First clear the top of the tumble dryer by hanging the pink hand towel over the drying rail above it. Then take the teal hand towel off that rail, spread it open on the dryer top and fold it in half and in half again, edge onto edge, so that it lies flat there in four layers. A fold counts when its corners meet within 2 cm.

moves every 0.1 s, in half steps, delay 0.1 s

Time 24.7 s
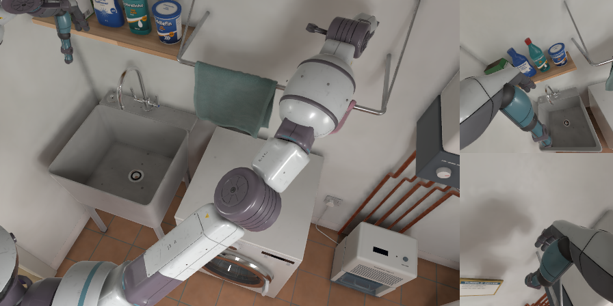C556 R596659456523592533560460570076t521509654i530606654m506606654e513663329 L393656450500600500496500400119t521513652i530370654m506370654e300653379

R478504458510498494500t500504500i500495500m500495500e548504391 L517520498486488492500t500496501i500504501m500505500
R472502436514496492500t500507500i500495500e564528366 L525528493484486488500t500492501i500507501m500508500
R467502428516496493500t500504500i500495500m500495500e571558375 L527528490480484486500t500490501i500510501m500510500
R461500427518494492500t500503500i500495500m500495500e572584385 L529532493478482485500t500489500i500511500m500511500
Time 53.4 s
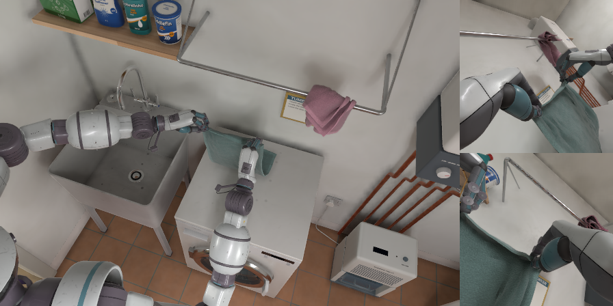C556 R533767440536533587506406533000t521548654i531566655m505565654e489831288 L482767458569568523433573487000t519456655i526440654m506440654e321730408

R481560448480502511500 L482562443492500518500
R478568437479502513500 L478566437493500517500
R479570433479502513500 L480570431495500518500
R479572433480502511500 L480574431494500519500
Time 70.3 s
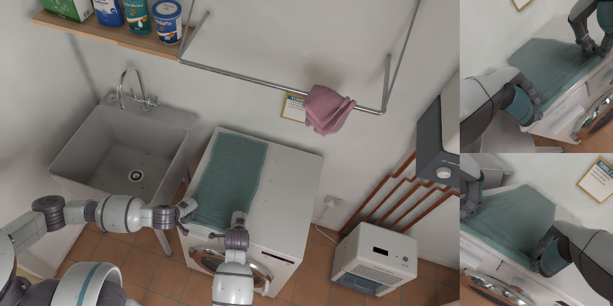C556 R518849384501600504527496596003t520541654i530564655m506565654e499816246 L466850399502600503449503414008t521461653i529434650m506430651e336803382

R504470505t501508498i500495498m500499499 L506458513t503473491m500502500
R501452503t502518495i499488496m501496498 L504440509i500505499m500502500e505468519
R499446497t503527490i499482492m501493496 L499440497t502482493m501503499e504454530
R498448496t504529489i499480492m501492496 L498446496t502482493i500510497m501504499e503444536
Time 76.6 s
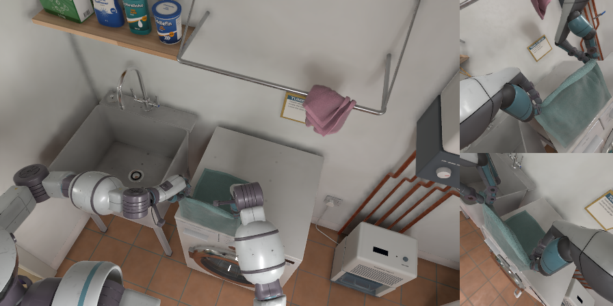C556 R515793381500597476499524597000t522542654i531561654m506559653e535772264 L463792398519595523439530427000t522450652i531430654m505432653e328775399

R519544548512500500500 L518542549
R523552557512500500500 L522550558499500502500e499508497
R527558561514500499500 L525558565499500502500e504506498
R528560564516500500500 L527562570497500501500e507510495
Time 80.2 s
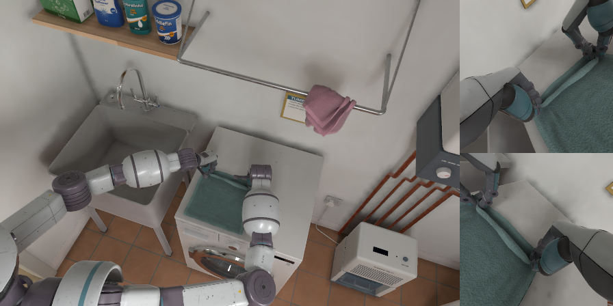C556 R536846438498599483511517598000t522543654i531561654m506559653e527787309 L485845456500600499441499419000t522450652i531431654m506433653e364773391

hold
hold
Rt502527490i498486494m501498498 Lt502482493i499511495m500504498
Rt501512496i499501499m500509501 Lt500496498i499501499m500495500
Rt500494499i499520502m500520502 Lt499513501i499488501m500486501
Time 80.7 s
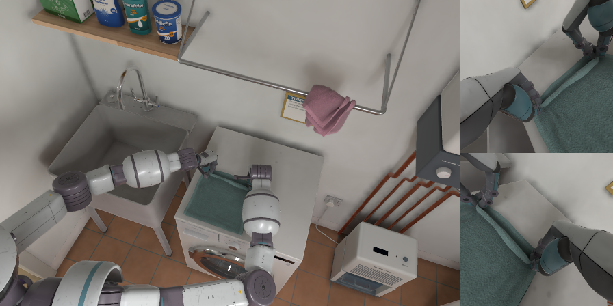C556 R537846438498599483511517598000t522542654i531561654m506560653e527787309 L485845456500600499441499419000t522450652i531430654m506432653e365773390

Rt500488499i499522501m500525502 Lt499520501i499484501m500483501
Rt501485500i499523498m500518501 Lt500521502i500484501m500486501
Rt500491500i500512498 Lt500511501i500493501m500494501
Lt500503500i500499500
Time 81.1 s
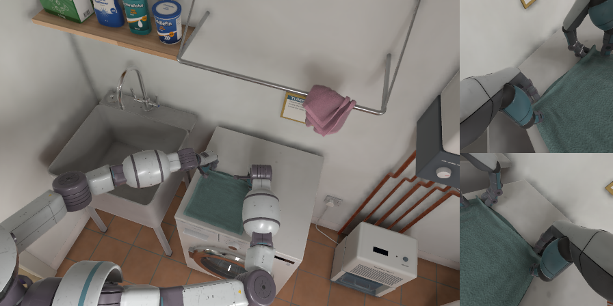C556 R537846438498599483511517598033t521531653i530584654m506584655e527787309 L485845456500600499441499419035t521469653i530414655m506414654e365773390

Ri500500501
R500492500500498500500 L500492500500502500500t500499500
R499478502503494499500i500499500 L502478501500506500500
R495460504504490500500 L499462502500510500500
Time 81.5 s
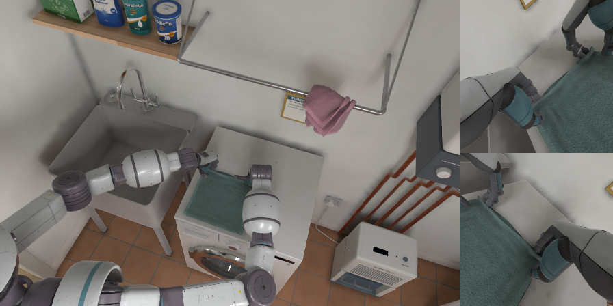C556 R537845438498599483510517598036t521530653i530586655m506586655e527787309 L485844456500600499441499420035t521470653i530415655m506414655e364773391

R492450507505488499500 L498450499500514500500e480472519
R481448510505486499500 L493450492500516500500
R467456513505484499500 L486458480501518498500
R452472516504480500500 L478474467501520498500
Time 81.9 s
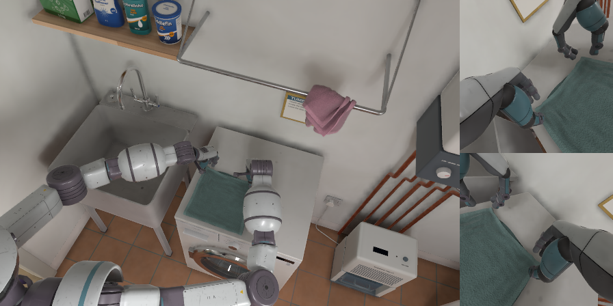C556 R534835440501599487501513599035t521530653i530585654m506586655e529784308 L484834455500600500433500426035t521470653i530415655m506414655e361768394

R441482519503472502500 L472484461501524498500
R430488522503468502500 L467490449499528497500
R417490524503466502500 L459494438499528497500e425510515
R406490527503466502500 L456496431499528497500e423508514
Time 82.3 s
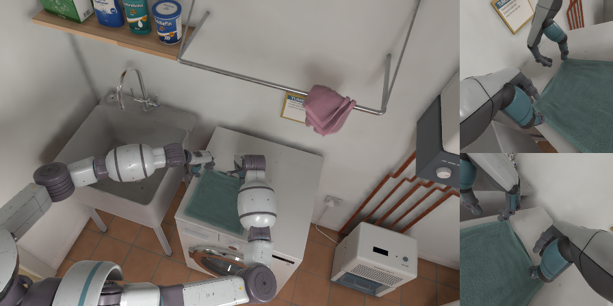C556 R521832444503599490480510598035t521530653i530585654m506586655e527785312 L478831446502600502420502440035t521470653i530415655m506414655e348770398

R406490527503464502500 L455496429499530497500
R412498526503464502500 L459502431498532499500
R421500526503464502500 L463504435498532499500
R429504524503462502500 L471506442497534498500
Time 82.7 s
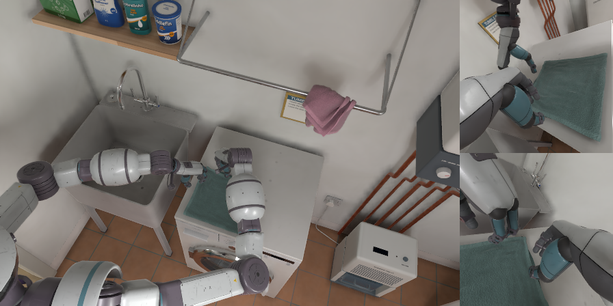C556 R501830450504600494455507589035t521530653i530585654m506586655e523789320 L469830431504600502409505459035t521470653i530415655m506414655e332772400

R440510521502462504500 L475512447497536498500e462502502
R450512520501464505500 L480512454499536497500e471498502
R455516518503464506500 L484514459499536497500
R460520518504464505500 L488518461498538499500
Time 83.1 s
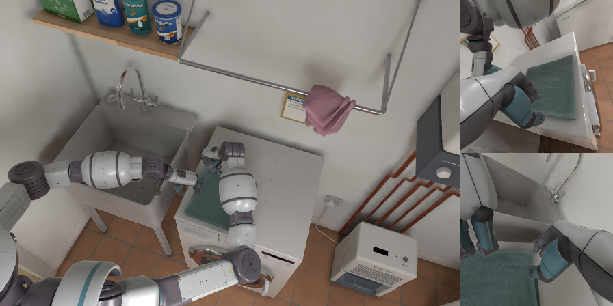C556 R489832455503600497432504574035t521530653i530585654m506586655e517792329 L464832420506600502402507483035t521470653i530415655m506414655e323773400

R465522517502462504500 L489520464498538499500
R470518517502464504500 L491518467498534499500
R473518515502470504500 L491516472498530499500
R481514510501478503500 L494512478498522499500
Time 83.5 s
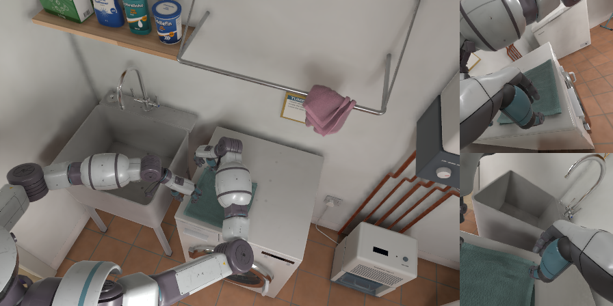C556 R481836458501600500415501553035t521530653i530585654m506586655e511794337 L462836413508600500401508509035t521470653i530415655m506414655e321775400

R491506504 L497506489498512499500
hold
hold
hold
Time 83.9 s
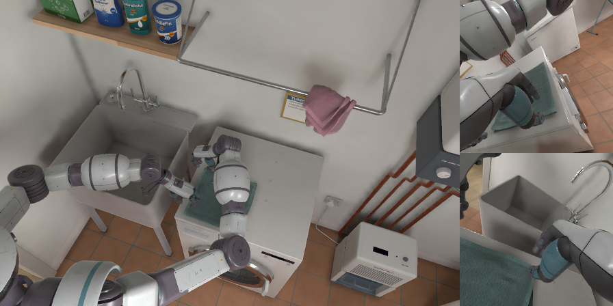C556 R479838459500600500412500547035t521530653i530585654m506586655e508795341 L462837410508600499402508517035t521470653i530415655m506414655e321777399

R500518500t500501500m500499500 L503520499t500499500
R502538501t500505499i500497499m500498499 L504538498e507512495
R503554499t500501500i500499500m500499500 L505552496
R503550499m500501500 L505550499
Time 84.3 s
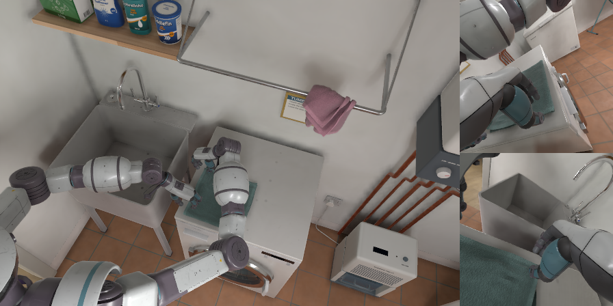C556 R479843459500600500412500547032t521532653i530584654m506584654e507796341 L462842410508600498402508517034t522469653i530415655m506414655e322778398

R501544498i500501501 L505546496
R501534498m500501500 L503536495
R501522498 L502520497
Rt500498501
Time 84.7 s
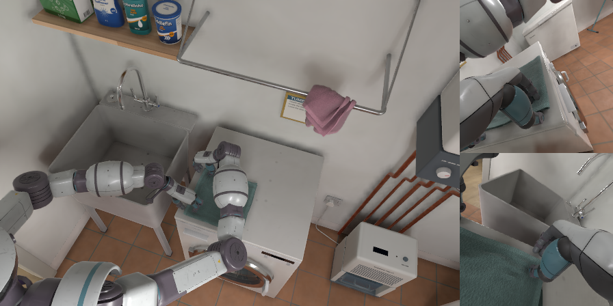C556 R480849459500600500412500547033t521532653i530585655m506586654e505798340 L463849409508600499402508517034t521469653i530415655m506415655e324782396

L502516501499500502500
Lt502500500
Rt501499501i500497500m500499500 Lt502498500i500501500m500502500
Rt501502501i500494500m500495500 Lt502495500i500505500m500505500
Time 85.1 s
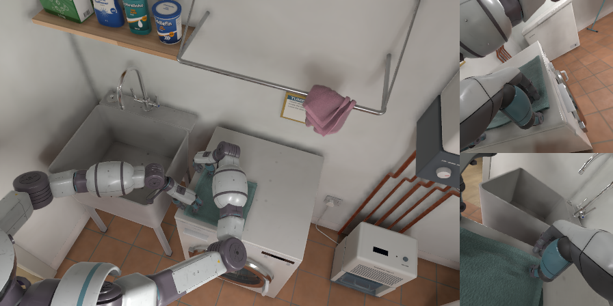C556 R480849459501600500412501547032t521533653i530585655m506586654e505798340 L463849409507600499402507517034t520469653i530415654m506415654e325782396

R502518501t501503501i500494500
Ri500494499m500495500 Lt502495500i500505500m500505500
Rt501499500i500494500m500495500 Lt502494500i500505500m500505500
Ri500495500m500495500 L502518501i500505500m500505500
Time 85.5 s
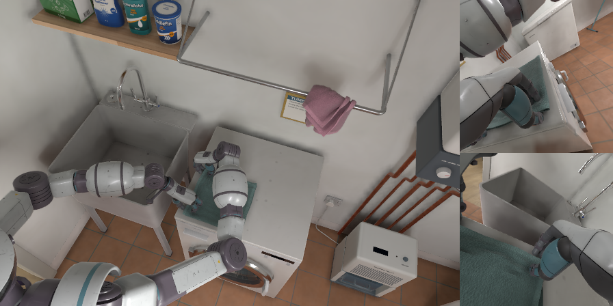C556 R480849459502600500412502547024t521535653i530577654m506580654e506798340 L463849409507600499402507517029t520469653i530419655m506419655e325782396

Ri500495500m500495500 Lt501494500i500506500m500505500
R499518502i500494500m500495500 Lt501493500i500506500m500505500
Ri500495500m500495500 Lt501493500i500506500m500505500
Ri500494500m500495500 Lt501492500i500507500m500505500
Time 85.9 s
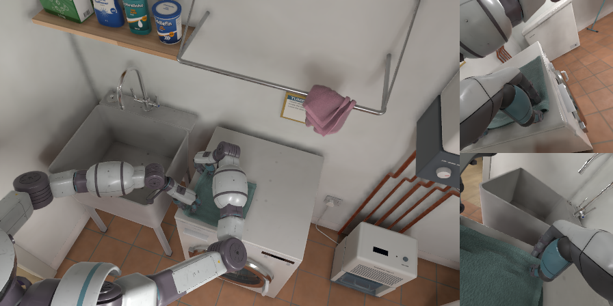C556 R480849459501600500412501547018t520534653i530571655m506574654e506798340 L463849409508600499402508517019t520465654i529425655m506424655e325782396

Ri500494500m500495500 L499518502t501492499i500507499m500506500
Ri500494500m500495500 Lt501491499i500508499m500506500
Ri500494499m500495500 Lt500493499i500502499m500506500
Rm500495500 Lt500495500m500499500
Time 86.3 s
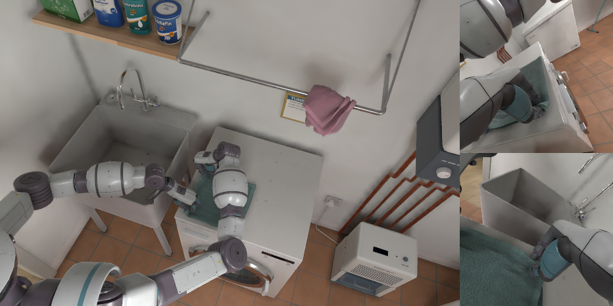C556 R480849459501600500412501547012t521534653i530565655m506568655e506798340 L464849409509600499402509517005t521456654i529431655m505430655e325783396

R499516502m500495500 L496516502t500494500
R502508501t501501501m500499500 L499506502t500494500
R505494499t501511498i500493497m500497498 L502492501t500493499
R511478497t502521495i499486495m500494497 L508474498t500492499
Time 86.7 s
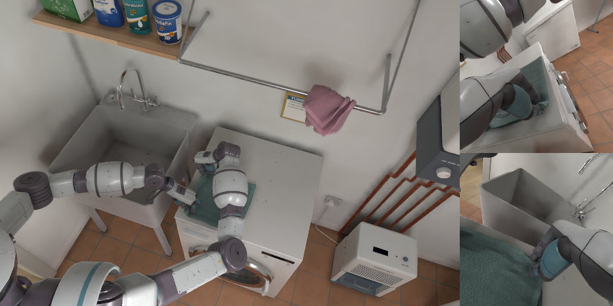C556 R480849459501600500412501547007t521535653i530561654m506563655e506798340 L464849409508600499402508517003t521453654i529429655m505429654e324783396

R513460498t503526492i499484493m501492496 L512458495t501488496i500507498m501504499
R512452495 L513450494t502479492i500514495m501507497e509468512
R510456494t503524492m501495497 L510454494t503472488i500520493m501510496
R506476497m500495498 L506474497
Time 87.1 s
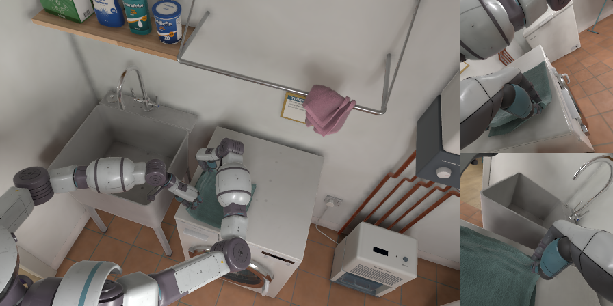C556 R483841458500600500412500547000t520540652i526559654m507559652e508796339 L466840409508600499402508517001t521450654i530429655m506429654e325778398

Rt504524492i502484493m500494498 L503494499i499519492
hold
Rt503525492
Rt502525492m500494497
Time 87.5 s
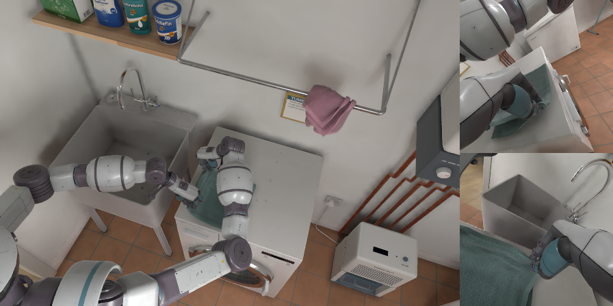C556 R483839458500600500412500547000t522541652i532558654m506558653e509795339 L467838408507600498402508517000t522450654i531429655m506430654e326777399

hold
R497506498 L499504497
hold
L498504499
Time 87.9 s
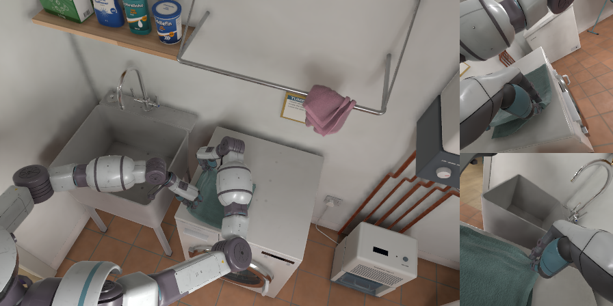C556 R483839458500600500412500547000t523542653i533559654m505557653e509795339 L466838408508600499402508517000t522450654i531429655m506430654e326776399

L498502499
hold
hold
R498514499
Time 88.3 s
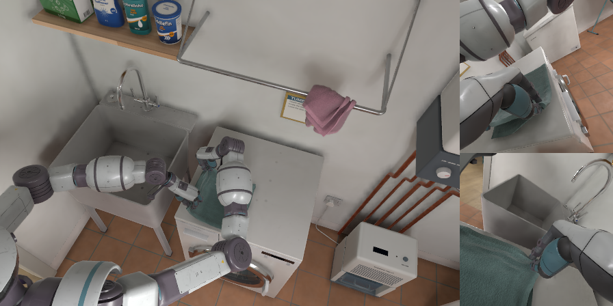C556 R483839458500600500412500547000t523542653i533559654m505557653e509795339 L466838408508600499402508517000t522450654i531429655m506430654e326777399

R497526498
R497534498
R496530500
R496528500
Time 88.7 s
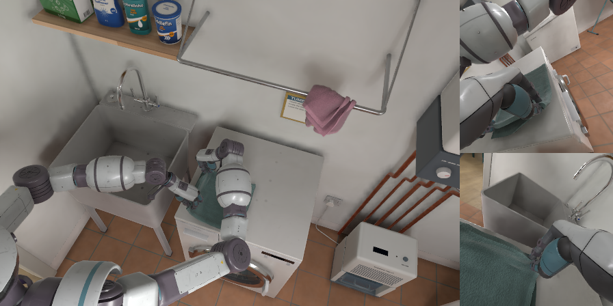C556 R482844458500600500412500547000t523542653i533559654m505557653e508796339 L466838408508600498402508517000t522450654i531429655m506430654e326777399

R497524498
hold
R500506500
hold
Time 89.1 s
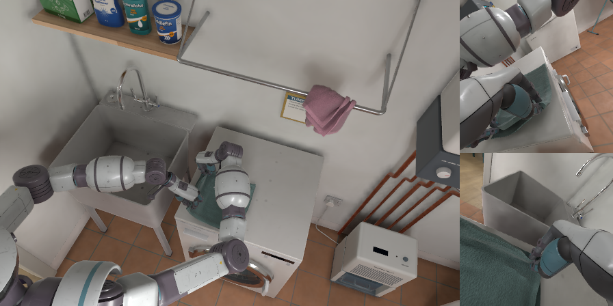C556 R482847458500600500412500547000t523542653i533559654m505557653e507798338 L466838408508600498402508517000t522450654i531429655m506430654e326777399

hold
hold
hold
R502500501
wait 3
Rt501521493i496488495m501499499
Rt500509497i497501499m500511501
Rt499494500i497519501m500519502
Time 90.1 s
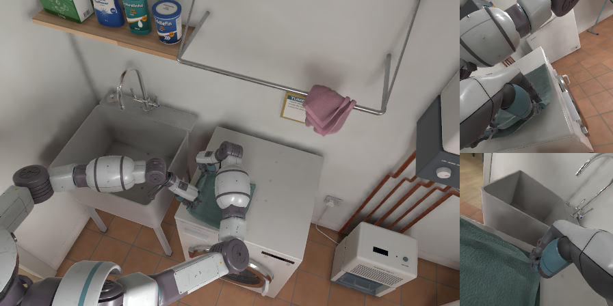C556 R482847458500600500412500547000t522542653i532559654m505558653e507798339 L466838408508600498402508517000t522450654i531429655m506430654e326777399

Rt500489500i499519500m500522501
Rt500486501i499523500m501516500
Rt500492501i500513500m501512500
Ri500506500
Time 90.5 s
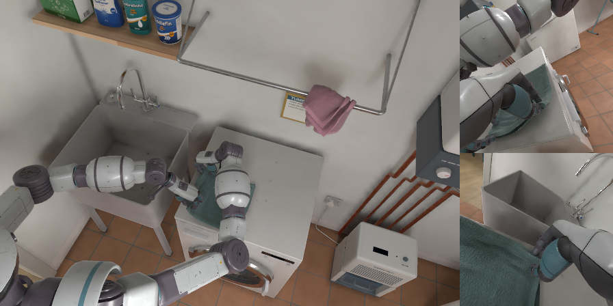C556 R482847458500600500412500547030t521532653i530583654m506581654e507798339 L466838408508600498402508517000t522450654i531429655m506430654e326777399

Rm500503501
R499492502499500497500
R496480502499500495500t500501500
R491468504497500494500
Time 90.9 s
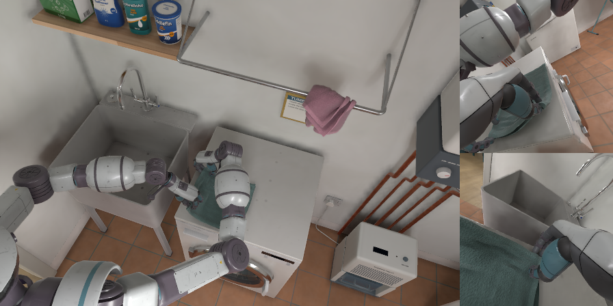C556 R482846458501600500412501547035t521530653i530585654m506586655e507798339 L466838408508600498402508517000t522450654i531429655m506430654e326777399

R489466503495500493500
R494472503
hold
R500498500
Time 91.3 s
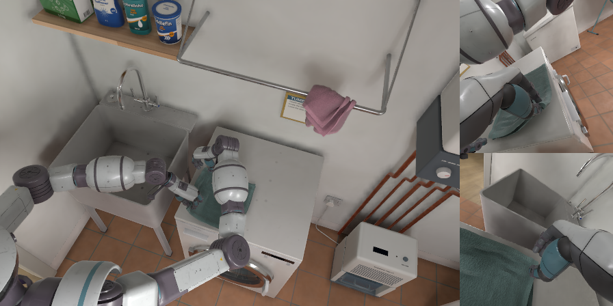C556 R480840459505600497412506547034t522531653i530585654m506585655e508795341 L466838408508600498402508517000t522450654i531429655m506430654e326777399

hold
hold
R498500499
R498502499
R495516493498496499500
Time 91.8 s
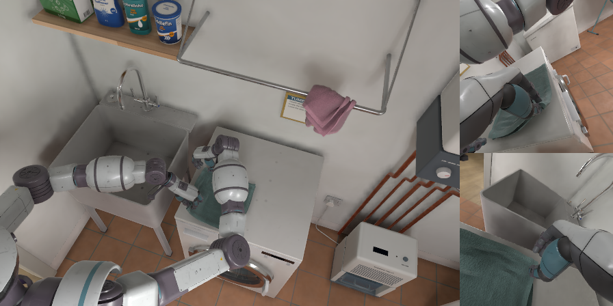C556 R480840459505600497412506547034t522531653i530585654m506585655e508795341 L466838408508600498402508517000t522450654i531429655m506430654e326777399

R492530486498492499500
R490540485500492500500
R495542488500494500500
R497540494500496500500e499506495
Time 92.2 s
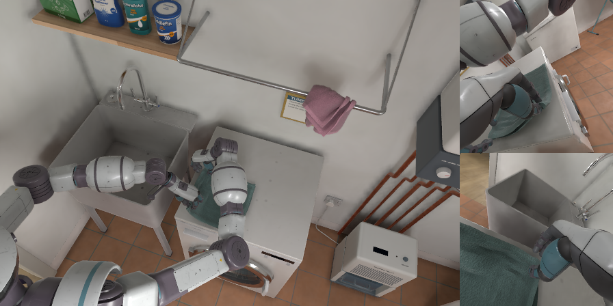C556 R479845456506600497410506543034t522531653i530585654m506585655e507797340 L466838408508600498402508517000t522450654i531429655m506430654e326777399

R499534497
R500522500
R501522498
hold
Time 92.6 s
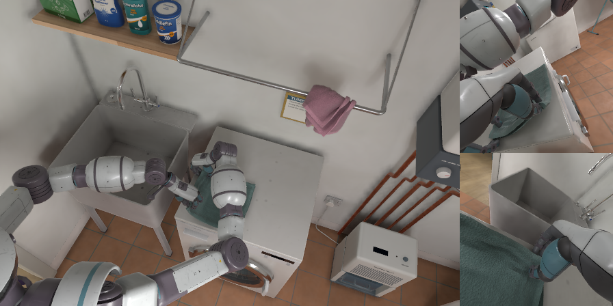C556 R478849456506600498409506542034t521530653i530585654m506585655e507797340 L466838408508600499402508517000t522450654i531429655m506430654e326777399

Ri500501501
hold
Ri500502501m500499500
R503520499t500505500i500498501m500496500
R503518499i500496500m500495500
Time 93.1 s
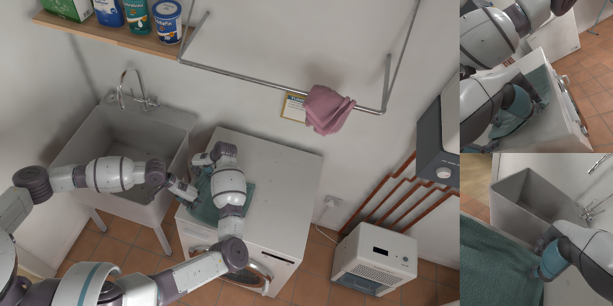C556 R478849456505600498409506542034t521530653i530584654m506585655e507797340 L466838407508600498402508517000t522450654i531429655m506430654e326777399

Rt500502500i500495500m500495500
Rt500500499i500494500m500495500
Rm500495500
Ri500493500m500495500
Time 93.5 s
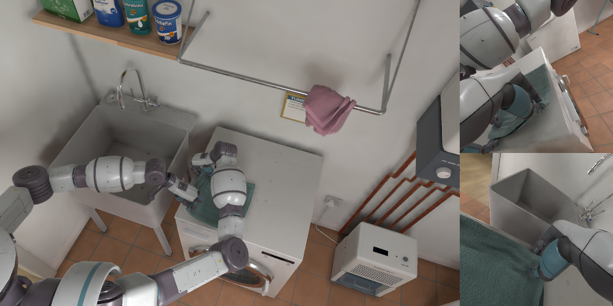C556 R478849456505600497409506542029t521531653i530583655m506579655e507797340 L466838408508600498402508517000t522450654i531429655m506430654e326777399

Rt501500500i500492499m500495500
Ri500492499m500495500
Ri500491499m500495500
Rm500495500
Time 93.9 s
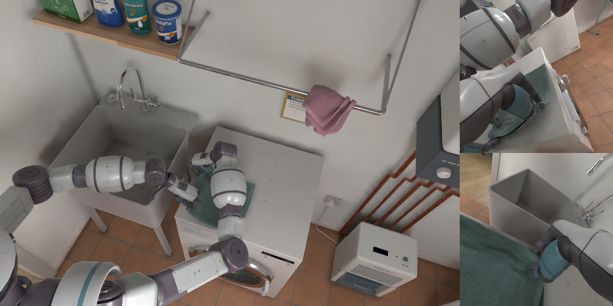C556 R478849456504600498409505542024t521530653i530578655m506573655e507797340 L466838408508600498402508517000t522450654i531429655m506430654e326777399

Ri500493500m500494500
Ri500493500m500494500
Ri500492499m500494499
Ri500490498m500495499
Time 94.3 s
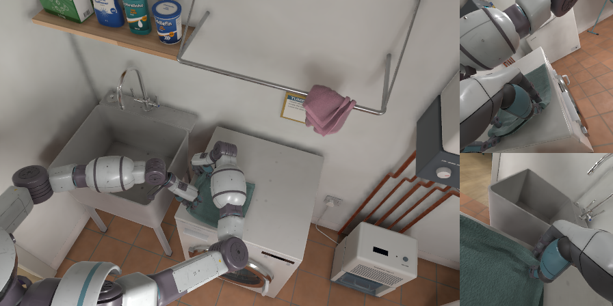C556 R478849456505600498409505542019t521530653i530573656m506566655e507797340 L466838408508600498402508517000t522450654i531429655m506430654e326777399

R506510497i500491499
R509496496i500493499m500498500
R511478497t500503500i500498499
R513460498t501514498i499493497m500496498
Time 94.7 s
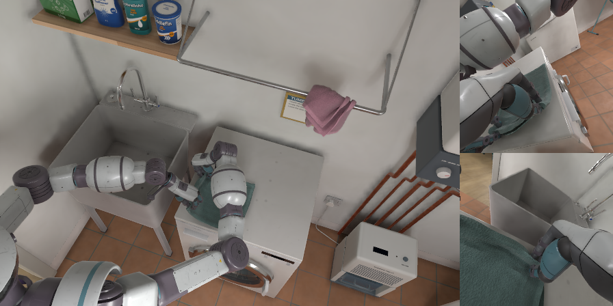C556 R479849455506600497409506542010t521531653i530563655m506561654e507797340 L466838408508600498402508517000t522450654i531429655m506430654e326777399

R511452497t502524494i499488494m500493496
R509454496t502526493i499485494m501491496
R506470497
R504488500t502524493i500485494m501494497
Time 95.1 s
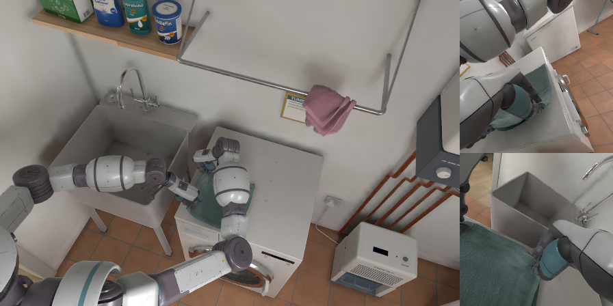C556 R481840455506600498409506542000t522538652i529560653m506558653e510794339 L466838408508600499402508517000t522450654i531429655m506430654e326777399

Rt502525492i500484493 Lm500508496
hold
Rt501525492
Ri494487494
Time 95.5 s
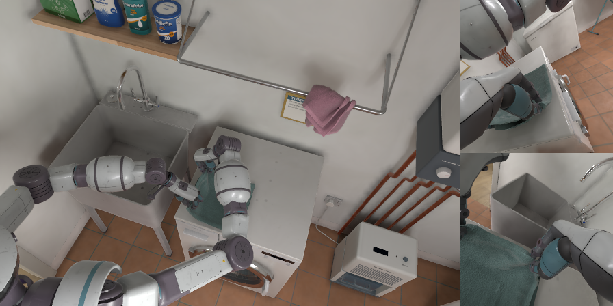C556 R482838455506600497409506542000t523539653i534558653m506558653e510793339 L466838408508600498402508517000t522449654i531429655m506430654e326777399

hold
R501502498 L501500498
R515488495502500504500 L515486495
R533468487504500509500 L530466487
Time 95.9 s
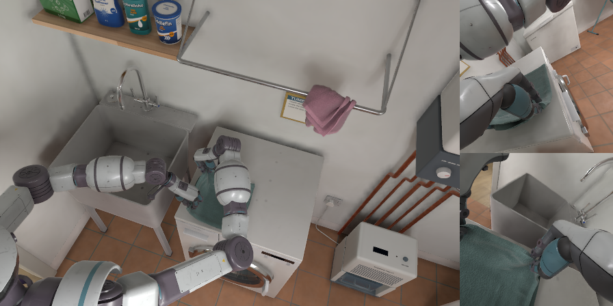C556 R482838455505600497409506542000t523539653i534558653m506558653e510793339 L466838408508600498402508517000t522449654i531429655m506430654e326777399

R550450480506500513500 L546450480
R558446475505500515500 L553446475
R564450477507500516500 L558448475e553466505
R568458477508500518500 L563454474
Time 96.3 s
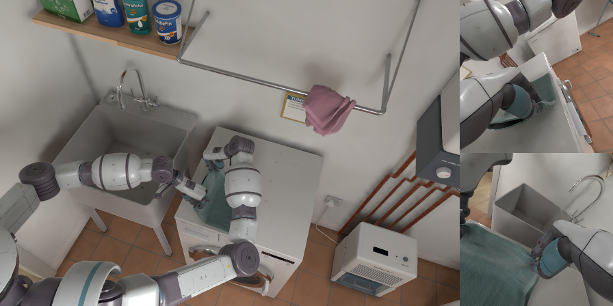C556 R492827451496600502409496542000t523539653i534558654m506558653e515790334 L476827404507600498402508517000t522449654i531429655m506430654e333772400

R573474473504500514500 L569470472500498496500
R577490470501500505500 L574488471500494491500
R576504472 L574504471500492488500
R573516473 L570516473499494490500e550518480
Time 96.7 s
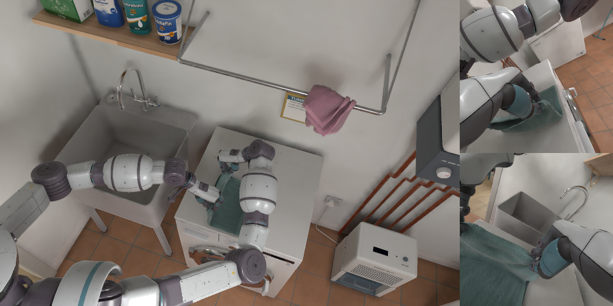C556 R507822445488599506410487542000t523540653i534558654m506558653e520787328 L491822398511599498402511514000t522449654i531429655m506430654e346769399

R564520477 L560520475499494490500e543518481
R552518481 L550518480500494491500e533516482
R532510488 L529512489
L509506496
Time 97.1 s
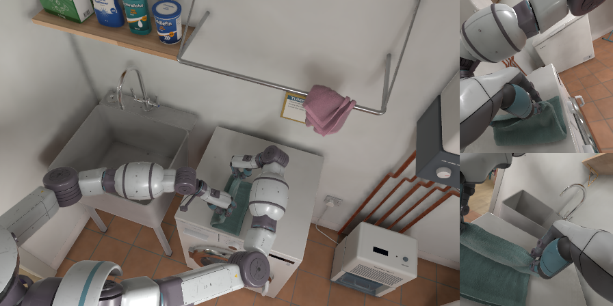C556 R520826440488599506410487542000t523540653i534558654m506558653e523785325 L504825393517599498402517510000t522449653i531429655m506430654e355773394

R498502499
hold
R500500500 L500500500
hold
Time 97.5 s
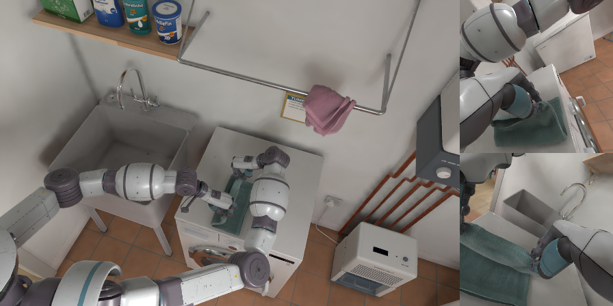C556 R520826440489599505410488542000t523540653i534558654m506558653e523785325 L504825393517598498402517510000t522449653i531429655m506430654e356773394

hold
L502500501
hold
hold
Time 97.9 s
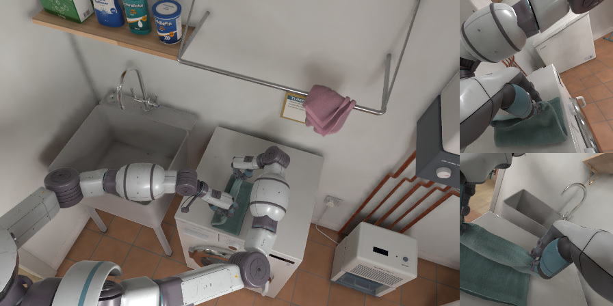C556 R520826440489599505410488542000t523540653i534558654m506558653e523785325 L504825393517598499402517510000t522449653i531429655m506430654e356773394

L500500500
hold
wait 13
R516512493501500505500 L515510495
R533524487506500510500 L528524488
